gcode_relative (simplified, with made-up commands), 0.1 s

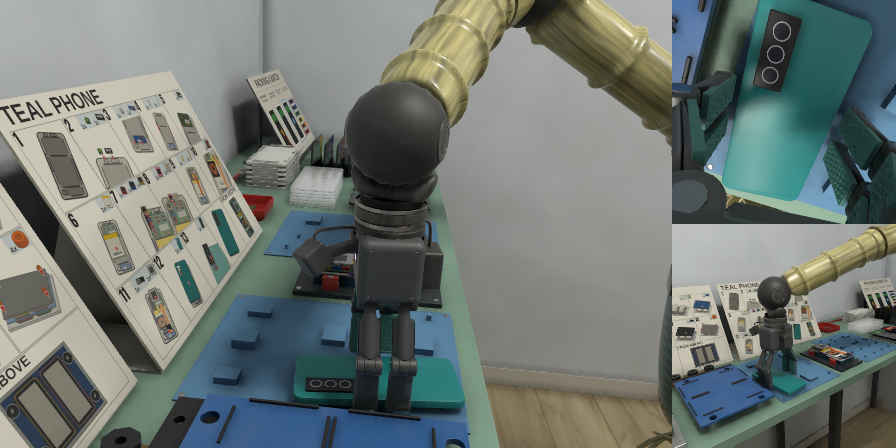R 474 424 26, 0 0 -100, 47 -88 0, 82. Camera 309 859 338, 42 -84 -34, -89 -46 4

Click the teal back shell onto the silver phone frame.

G91 G1 X-0.1 Y0.2 Z-0.8
